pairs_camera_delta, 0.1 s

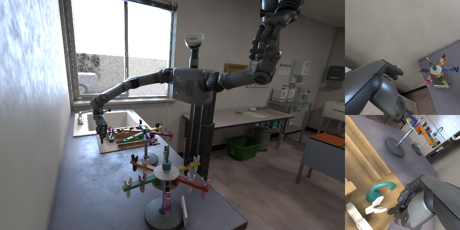R -462 134 1107, -18 97 18, 63 25 -74, 22, tips 17 27 123, 25 66 125, 6 66 124, -13 40 67. L 283 -181 523, -6 96 28, 73 -15 67, 96, tips 17 13 122, 29 -106 123, 6 -107 125, -18 -107 121. Base. Camera 535, 6 -96 -28

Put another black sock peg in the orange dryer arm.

R: position x=+0 y=-1 z=+0 rotation rx=+0.0 ry=+0.0 rz=+0.1 grip=-1 thumb thumb_x=-1 thumb_y=+0 thumb_z=+0 index index_x=+0 index_y=-1 index_z=+0 middle middle_x=+0 middle_y=+0 middle_z=+0 ring ring_x=+0 ring_y=+0 ring_z=+0 | L: position x=+0 y=+0 z=+0 rotation rx=+0.0 ry=+0.0 rz=+0.0
